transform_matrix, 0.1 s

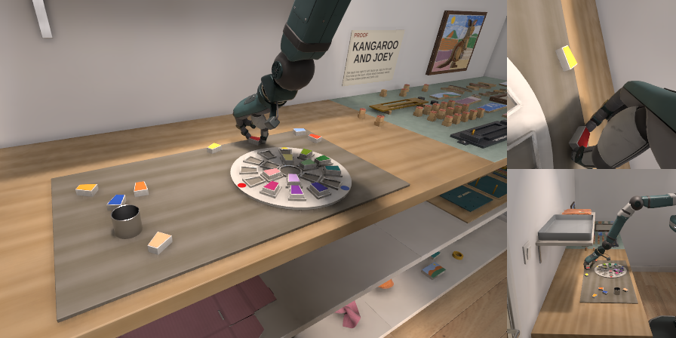R 733 -21 24, 23 -37 -90, 88 47 3, 15, tips 14 25 125, 15 66 126, 6 44 70. Base. Camera 134 352 318, 74 -46 -48, -51 -86 4
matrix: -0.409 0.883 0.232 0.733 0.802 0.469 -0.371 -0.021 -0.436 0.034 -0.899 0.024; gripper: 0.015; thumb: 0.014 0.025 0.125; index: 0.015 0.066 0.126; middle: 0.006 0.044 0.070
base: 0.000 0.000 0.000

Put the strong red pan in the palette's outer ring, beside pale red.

matrix: -0.171 0.983 0.063 0.734 0.969 0.179 -0.168 -0.022 -0.177 0.033 -0.984 0.023; gripper: 0.000; thumb: 0.016 0.032 0.124; index: 0.016 0.059 0.124; middle: 0.006 0.044 0.067
